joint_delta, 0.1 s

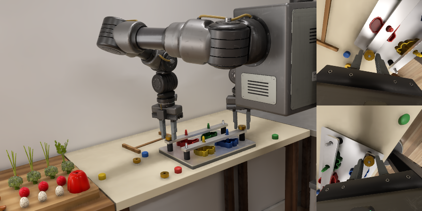R joints 95 9 -115 124 -67 -9 73, 371 -92 917, 0 0 -100, -78 -63 0, 36. L joints 98 24 -119 109 -63 -1 -75, 478 186 918, 0 0 -100, -93 -37 0, 36. Torso joints 791. Base. Camera -558 850 1347, 83 -50 -24, -53 -84 -8

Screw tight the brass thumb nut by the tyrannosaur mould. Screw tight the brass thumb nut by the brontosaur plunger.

R503498495500504500215500 L480508532496471490778500 B500500500
